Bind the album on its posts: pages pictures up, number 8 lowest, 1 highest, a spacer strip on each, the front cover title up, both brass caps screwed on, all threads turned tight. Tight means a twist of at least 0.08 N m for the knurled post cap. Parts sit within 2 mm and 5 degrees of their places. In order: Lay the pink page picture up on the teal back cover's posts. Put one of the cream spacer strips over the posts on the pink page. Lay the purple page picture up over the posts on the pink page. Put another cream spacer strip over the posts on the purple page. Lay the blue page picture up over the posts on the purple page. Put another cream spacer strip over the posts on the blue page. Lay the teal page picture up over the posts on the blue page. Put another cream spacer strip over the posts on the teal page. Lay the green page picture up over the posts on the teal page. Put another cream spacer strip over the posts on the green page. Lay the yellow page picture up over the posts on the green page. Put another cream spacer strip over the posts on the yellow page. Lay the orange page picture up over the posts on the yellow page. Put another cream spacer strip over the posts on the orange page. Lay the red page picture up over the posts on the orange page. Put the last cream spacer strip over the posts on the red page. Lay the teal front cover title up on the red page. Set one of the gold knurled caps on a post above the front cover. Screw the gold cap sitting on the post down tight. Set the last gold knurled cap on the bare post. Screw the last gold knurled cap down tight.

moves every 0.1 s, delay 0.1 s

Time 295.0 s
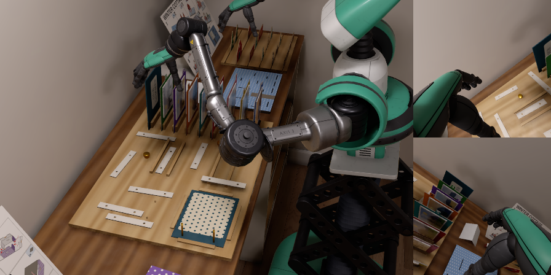C536 R527693664500600500405500532096t515488623i521606624m504606625r487607622l472604602e628647694 L468694577501600500595500469096t515512623i521394624m504394625r487393622l472396602e522691504

hold
B499502499
B498508498
B496516496
B493525493
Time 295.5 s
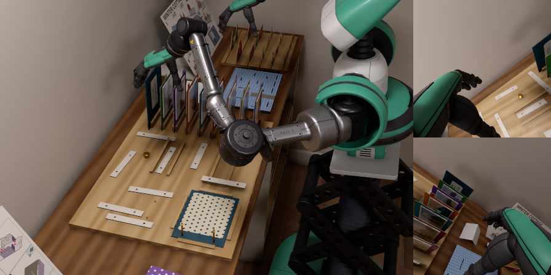C536 R528693663500600500405500533096t515488623i521606624m504606625r487607622l472604602e628647693 L468694577500600500595500468096t515512623i521394624m504394625r487393622l472396602e522691503

B491533491
B489540489
B488545488
L500500499 B487549486
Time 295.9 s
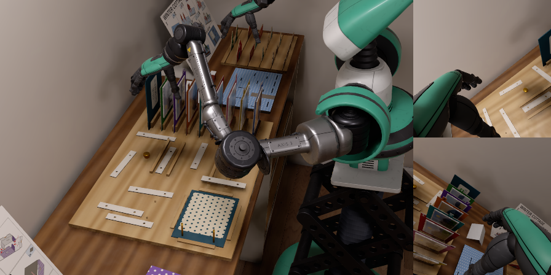C536 R529693650500600500406500535096t515488623i521606624m504606625r487607622l472604602e630647679 L467694565500600500594500466096t515512623i521394624m504394625r487393622l472396602e519691492

B487552485
B486553485
R500499499 B486553485
B486553486
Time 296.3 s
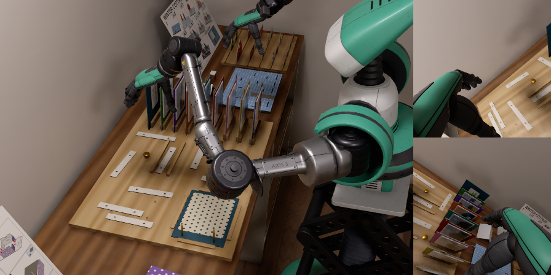C536 R530693631500600500408500539096t515488623i521606624m504606625r487607622l472604602e633647657 L465694549501600500592500462096t515512623i521394624m504394625r487393622l472396602e514691475

B487551486
B488547487
B489541488
B490535490
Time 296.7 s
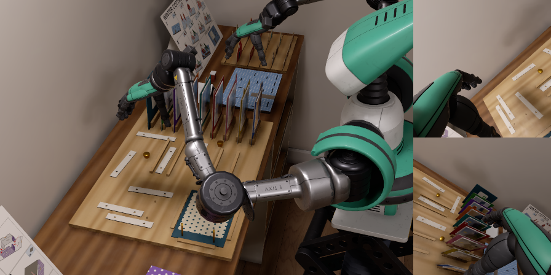C536 R531692613500600501410500543096t515488623i521606624m504606625r487607622l472604602e634647635 L463694534501600500591500458096t515512623i521394624m504394625r487393622l472396602e508691457

B492528492
B495520494
B497511497
hold
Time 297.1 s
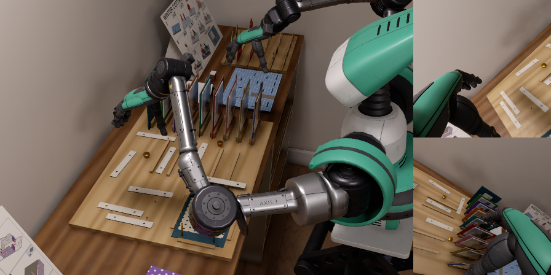C536 R531692604500600501410499545096t515488623i521606624m504606625r487607622l472604602e635647622 L461694526501600501590500456096t515512623i521394624m504394625r487393622l472396602e505691447

hold
hold
hold
hold
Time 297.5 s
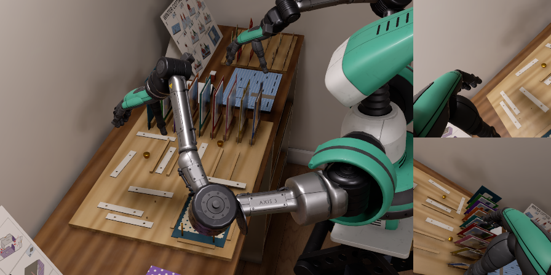C536 R531693605500600500410500545096t515488623i521606624m504606625r487607622l472604602e635647621 L461694527501600500590500456096t515512623i521394624m504394625r487393622l472396602e505691447

hold
hold
Ri501500500m501500500r500484501l500495502
Ri502500500r500456492l502471507
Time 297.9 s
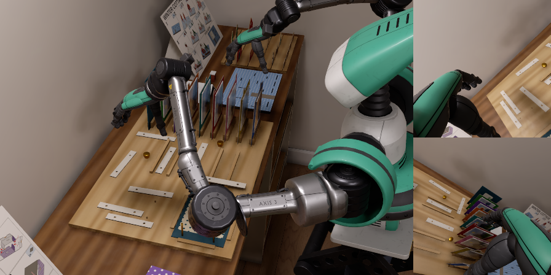C536 R531693604500600500410500545096t515488623i521606624m504606625r487606622l472604602e635647621 L461694526501600500590500456096t515512623i521394624m504394625r487393622l472396602e505691447

Ri502500500m502500500r502439465l506443491
Rr503455448l507443463
Rl504470455
Rl500494469
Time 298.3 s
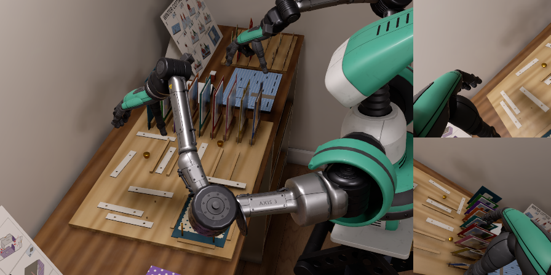C536 R531693604500600500410500545096t515488623i523605624m506606625r490540578l479539581e635647621 L461694526501600500590500456096t515512623i521394624m504394625r487393622l472396602e505691447

Rl500500491
Rr500501496l501500496
R501499501
R502497506500501501500r500500498
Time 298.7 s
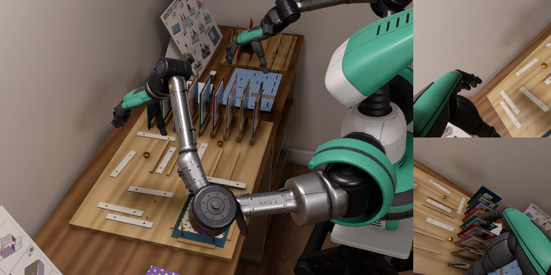C536 R531693604500600500410500545096t515488623i523606624m506606625r490540568l479538561e635647621 L461694527501600500590500456096t515512623i521394624m504394625r487393622l472396602e505691447

R504494514500503502500r500500499
R507491523501505502500e513506502
R511489530501506503500e518508502
R515487536501507504500e522513503
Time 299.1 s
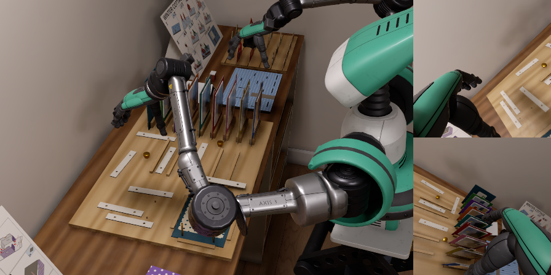C536 R533690611497600501413497549096t515488623i523606624m506606625r490540566l479539560e638649622 L461694527501600500590500456096t515512623i521394624m504394625r487393622l472396602e505691447

R518487541500507504500e524518504
R521489544499508504500e524522505
R523492545498508504500e523527506
R523496544498507504500e521531507
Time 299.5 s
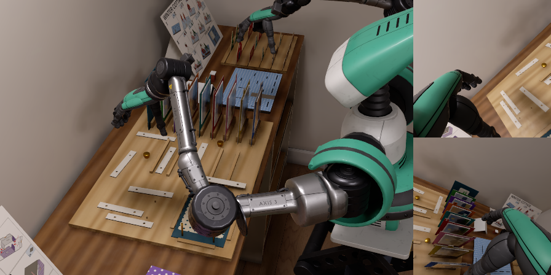C536 R541685628491600500419492558096t515488623i523606624m506606625r490540566l479539560e647656623 L461694526501600500590500456096t515512623i521394624m504394625r487393622l472396602e505691447

R523501541497506504500e517534507
R519506537496505503500e512536508
R514512531495502502500e505541510
R507516524495500502500e498540510
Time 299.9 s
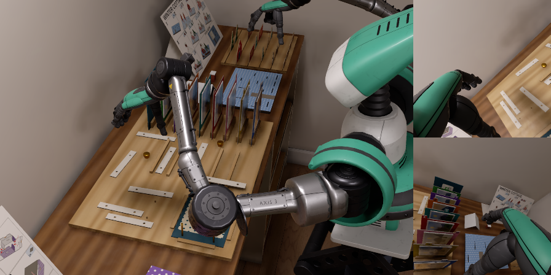C536 R549687644485599495424492565096t515488623i523606624m506606625r490540566l479539560e655670627 L461694527501600500590500456096t515512623i521394624m504394625r487393622l472396602e505691447

R499518517496497501500e491537510
R492518509497494500500e484536511
R485518501498492499500e476534511
R478515494499491498500e470527510
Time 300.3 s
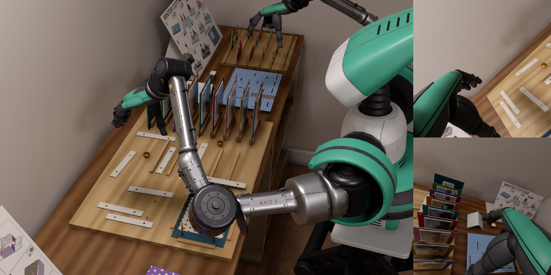C536 R548694650484598488420494560096t515488623i523606624m506606625r490540566l479539560e651687631 L461694527500600500590500456096t515512623i521394624m504394625r487393622l472396602e505690447

R473511488501489498500e465521509
R470506484503488498500e465514507
R470503481504488497500e465508505
R472499479505488497500e465502504
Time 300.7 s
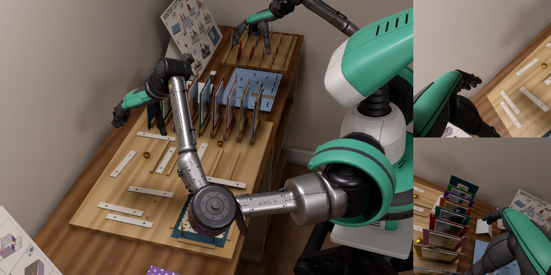C536 R537699645490599488412497547096t515488623i523606624m506606625r490540566l479539560e638696634 L461694527501600500590500456096t515512623i521394624m504394625r487393622l472396602e504691447

R474496479506489497500e468500502
R477496481506491497500e472498501
R480494483506492498500e477494500
R485496486505493498500e482494500
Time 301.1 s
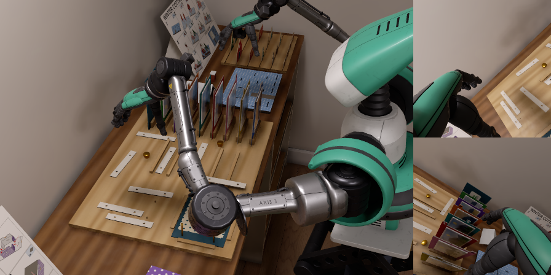C536 R527697637496600495406498533096t515488623i523606624m506606625r490540566l479539560e624696636 L461694527500600500590500456096t515512623i521394624m504394625r487393622l472396602e505690447

R489495489505495499500
R493496492503497499500
hold
R499499499500499500500
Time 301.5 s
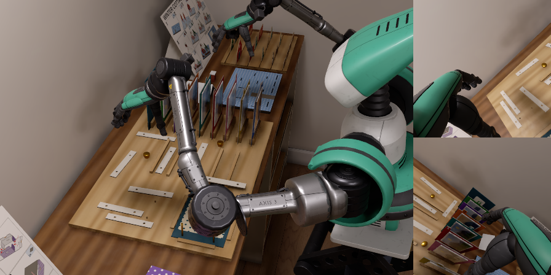C536 R522696633498600500404498526096t515488623i523606624m506606625r490540566l479539560e617694635 L461694526501600500590500456096t515512623i521394624m504394625r487393622l472396602e505691447

hold
hold
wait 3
Li498500500m500512501r500507501l500501501
Li496500500m500543488r500533498l502518507
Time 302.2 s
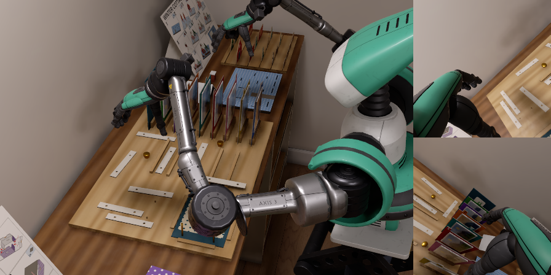C536 R522696633498600500403498526096t515488623i523606624m506606625r490540566l479539560e617694635 L461694527501600500590500456096t515512623i521394624m504394625r487393622l472396602e505691447

Li495500500m501558464r501561474l505549500
Lm502541455r502553453l507561474
Li498500500m502517467r500527452l504540454
Lm501504487r501506474l501514462
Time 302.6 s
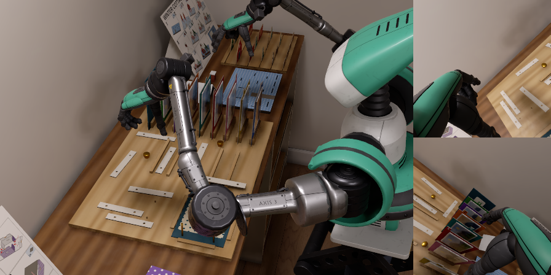C536 R522696633498600500403498526096t515488623i523606624m506606625r490540566l479539560e617694635 L461694527501600500590500456073t515512623i516396624m505453591r489454595l477448600e505691447

Lm500502493r501501494l500500482
Lr501500498
Rt500505501i500492501m500495500 L502502501500501500500t500495501i500505501m500500497r500499496l501500497
R500501500t500510501i500486501m500489500 L506506503500503500500t500490502i500510502
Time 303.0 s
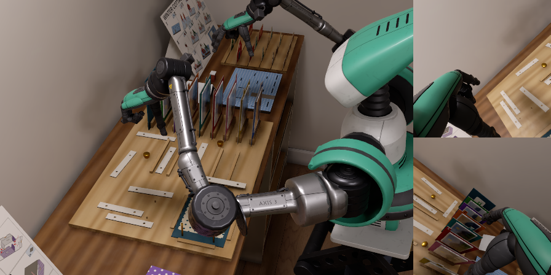C536 R522696633498600500403498526096t515488623i523606624m506606625r490540566l479539560e617694635 L461694527501600500590500456072t515512623i515394624m506457575r490460570l478461562e505691447

R500503500t500511501i500486500m500488500 L511512506500507501500t500488501i500512501r500500498
R501504500t500513500i501489500m500488500 L517520509499512502500t500489499i500513494
R501505500t500512500i501488500m500488500 L523526512499515502500t500490494i500511491
R500507500t500512500i500488500m500488500 L527530515499517502500t500489488i501511484
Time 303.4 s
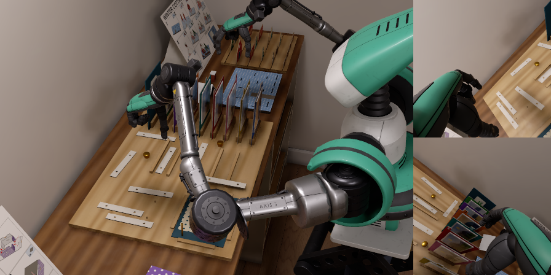C536 R522697633498600500403498526074t515501624i523589625m506593625r490540566l479539560e617695635 L465699529499600500585501448051t515499624i515410624m506456574r490460566l479461560e505694445

R500509500t500513500i500488500m500488500 L528532516499518502500t501489484i501511488
R500511500t500511500i500488500m500488500 L528533516499519502500t501490488i501510493
R500512500t500510500i500488500m500488500 L528532515500519502500t500489493i500505498
R500514500t500509500i500489500m500488500 L528532515500518502500t499495497i500503498m500500499r500500499l500499499
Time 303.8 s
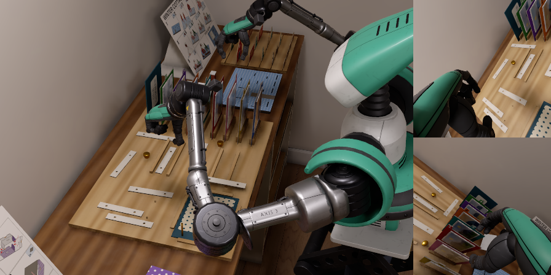C536 R522700633498600500403498526043t515517624i524573625m506577625r490540566l479539560e619696635 L476712535495600499569502428028t517484609i516425608m506456574r490460566l479461560e506700442

R500515500t500510500i500495500m500489500 L528532515499518502500t500500499i500502499m501500500r500500499l500499500e504512496
R500516500t500510500i500496500m500495500 L529532516499518502500t500499500i500502500m500500501r499500500e503511498
R500516500t500504500m500496500 L528532515499518502500m500500501r500500501
R500517500t500501500i500499500m500499500 L528533515499518502500t501497500
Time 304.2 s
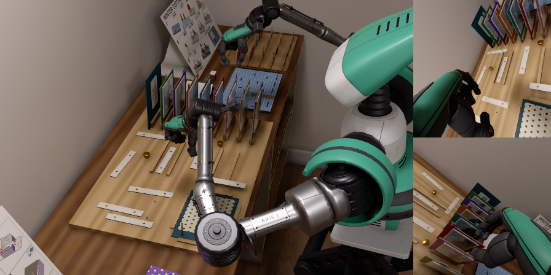C536 R522706633498600500403498526020t515528625i524563626m506563626r490540566l479539560e622697635 L488725542491600499548503412022t516479606i517429607m507456574r490460566l479461559e508706441

R500514500t500504499i499497499m500496499r500500499l500501499 L527532515500519502500t501496499i501506499m500500498r500500499l500500499
R500513500t500502500i499500500m500499500r500500499 L528532515500519502500t500499500i500501500m500500499r500500499l500501500
R500511500i500501500r499500500 L528532515500518502500
R500510500r500500501l500500501 L529532516499518503500t500501501m500500501
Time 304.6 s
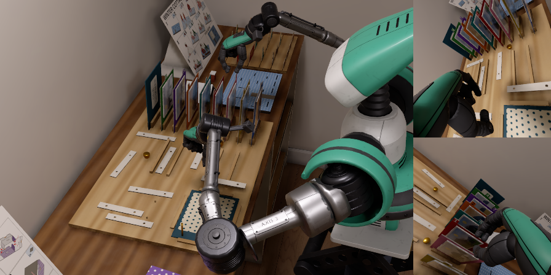C536 R522713634498600500403498526013t515532624i523560625m506561625r490540566l479539559e624699635 L499739548488599501523503403016t517475606i517433607m506456573r490460566l478461559e509712442

R500508500 L528532516499518503500i500499500r500500501
R500507500 L528532515499518502500
R500505500 L527531514500518502500
R500503499 L525530513500517502500
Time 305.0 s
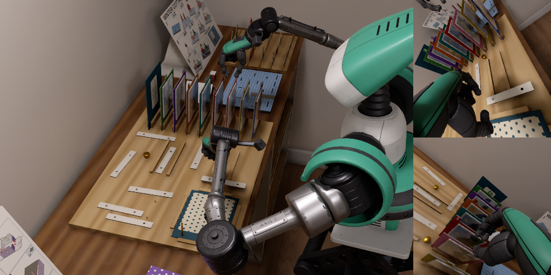C536 R522717634498600500403498526015t515532625i524562625m506561625r490540567l479539560e625700635 L510752555485599503497502400018t517476607i517430607m506456574r490460566l478461560e510718446

R500502499 L522525512500514502500
L515518509500510501500
L509510505500506501500
hold
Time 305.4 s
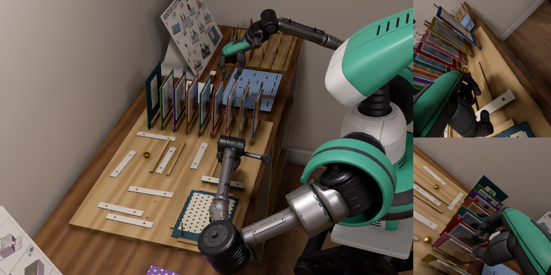C536 R522718633498600500403498526015t515532625i524562625m506561625r490540567l479539560e625700635 L519763560483598505477501403018t517476607i517430607m506456574r490460566l478461560e511723451

R501499500
hold
hold
hold
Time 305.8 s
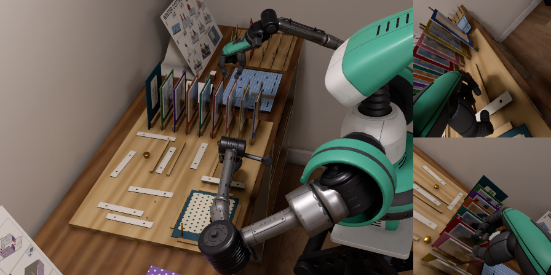C536 R522718633498600500403498526015t515532625i524562625m506561625r490540567l479539560e626700635 L520764560483598506475501403018t517476607i517430607m506456574r490460566l478461560e512723451

R500503500501501500500 L501502500
R500508501 L501506499500501499500
R501514501 L501511498
R501519502500501500500 L500514497499501499500e501501498
R500522501 L501514498e501501498
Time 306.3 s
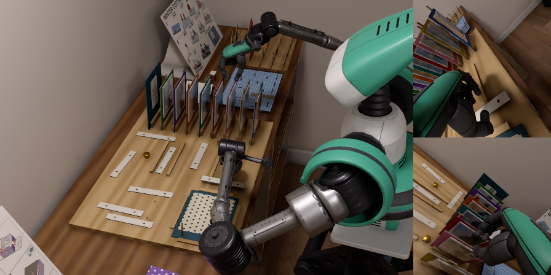C536 R522721634498600501404498527015t515532625i524562625m506561625r490540567l479539560e627701635 L520766560484599506474501403018t517476607i517430607m506456574r490460566l478461560e512724451

R500522501500501501500 L501513498
R500521501 L501511499500500499500
R500519501 L500509499
R499514500 L500506500
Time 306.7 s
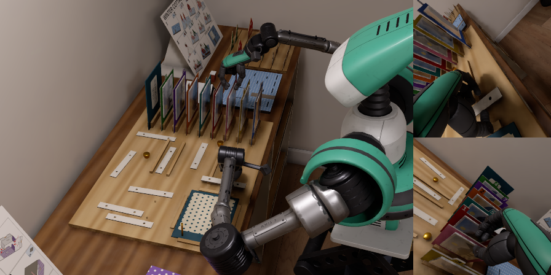C536 R522730635497600501404497528015t515532625i524562625m506561625r490540567l479539560e629702635 L521772559485599505473501404018t517476607i517430607m506456574r490460566l478461560e513725450

R499509500 L500503500
hold
R500501500
hold
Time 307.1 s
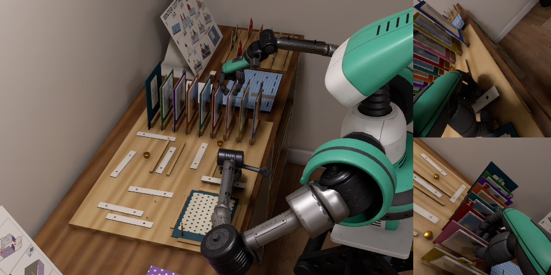C536 R522735635498600501404497528015t515532625i524562625m506561625r490540567l479539560e630703635 L521774559485599505473501404018t517476607i517430607m506456574r490460566l478461560e513726450

Rt500506500i500495500m500495500 Lt501495500i501504501
hold
Rt500506500i500495500m500494500 Li500505500
Rt500505500i500495500m500494500 Lt500498500i500505500
Rt500505500i500495500m500494500 Li500505500
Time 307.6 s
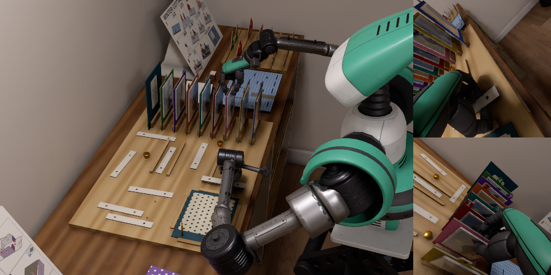C536 R522735635497600501404497528004t515537625i524557625m506556626r490540567l479539560e630703635 L521774559485599505473501404012t518472607i518435608m506456574r490460566l478461560e513726450

Rt500500499i500494500m500500499 Lt500498500i501505500
Rt500507498i499498499m500497498r500500499l500500499 Lt500497500i501506500
Rt501513496i499497498m500495497r500500497l500500497 Lt500499498i500502498r500500499
Rt502518494i498496497m500493497l501500497 Lt500496497i500504497m500500497r500500497l501499498
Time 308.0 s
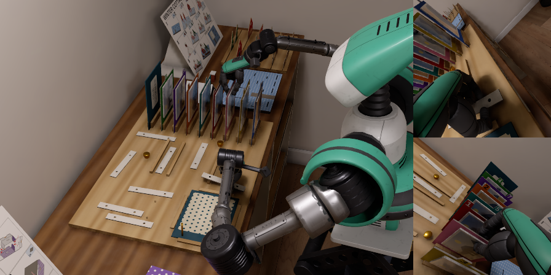C536 R522734635497600501404497528002t515537625i524553626m506554626r490540566l479539560e630703635 L521773559485599505473501404009t517471608i518439609m506456574r490460566l478461560e513726450

Rt502515494r500500497 Lt501493496i501506496
Rt501514495i499494498r500500497l501501498 Lm500500497r500500497l501499497
Rm499492496r500500497l501500498 Lm500500497r500500497
Rr500500497l500500498 Li502508496m500500497r500500497l500500498
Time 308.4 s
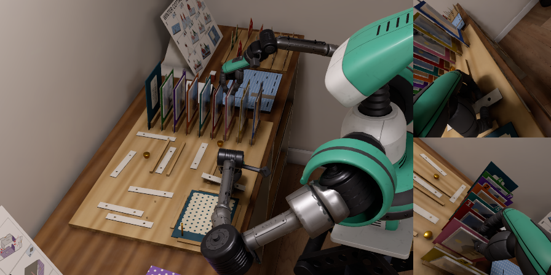C536 R522735635497600502404497528000t515539624i524555625m507554626r490540563l479540556e630703635 L521774559485599505473501404008t518470607i518438609m506456571r490460563l479460557e513726450

Rr500500497l500500498 Lm500500497r500500497l500500498
hold
Rr500501497l500501498 Lm500500497r500499497l500499498
hold
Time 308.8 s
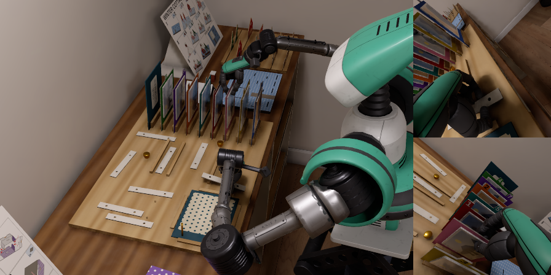C536 R522735635497600502404497528000t515539625i524554626m507554626r490540559l479540554e630703635 L521774559485599505473501404008t518470607i519438609m506456568r490460560l479460555e513726450

Lt499495497m500500497r500499498l500499498
Rt502514495r499501499l500501499
Lm500499498r500499498l500499498
hold
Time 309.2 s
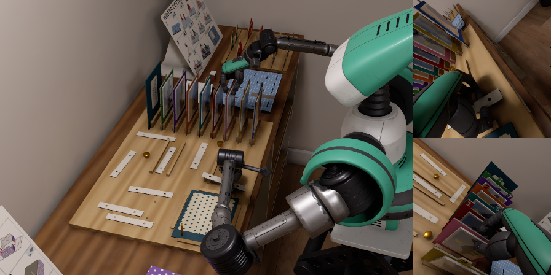C536 R522734635497600502404497528000t515539625i524554626m507554626r490541557l479541552e630703635 L521774559485599505473501404008t518470607i519438609m506456564r490459558l478459552e513726450

Rr500501499l500500499
R501499500 Lr499498499
R500498500 L500499500
R500496500 L500497500
R499492500 L500494499
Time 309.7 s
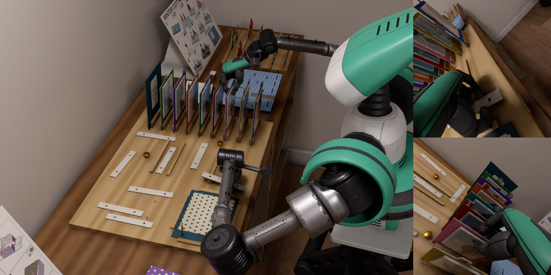C536 R522734635497600501404497528000t516539625i524554626m507554626r490542556l478542551e630703635 L521773559485599505473501404009t518470607i519438609m506455563r490457555l478458551e513726450

R499487499 L499492497
R498482494498500500500 L495490490
R497480487496500501500e494495501 L489489481
R494481474491500502500 L482489470
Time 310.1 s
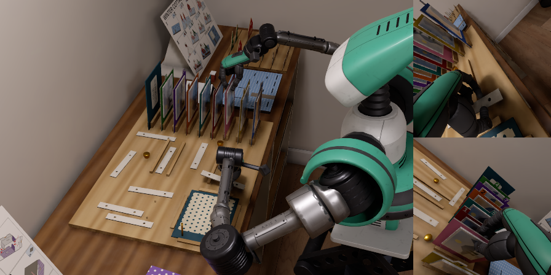C536 R521729633497600500404497528000t516539625i524554626m507554626r490542556l478542551e628702635 L519770557485599505473501404009t518470607i519438609m506455563r490457555l478458551e513724449

R490483462487500504500 L477489462
R488486453484500504500 L475488457
R488487452483501504500 L474488455
R490489455483503502500 L474488455500500501500
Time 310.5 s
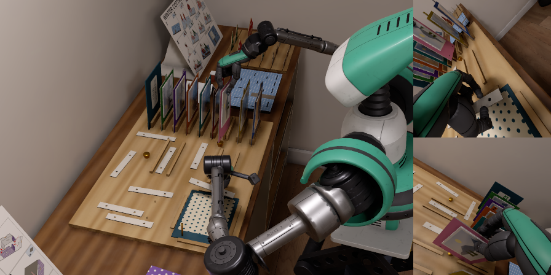C536 R517722617492598481404498529000t516539625i524554626m507554626r490542556l478542551e624703635 L510765541485599506473501404009t518470607i519438609m506455563r490457555l478458551e515718434

R493490461484505499500 L474488456500500502500
R496492469485508494500 L474488456500500503500
R497495474486510491500 L474488455500500504500
R497500477487511490500 L474488455500500504500
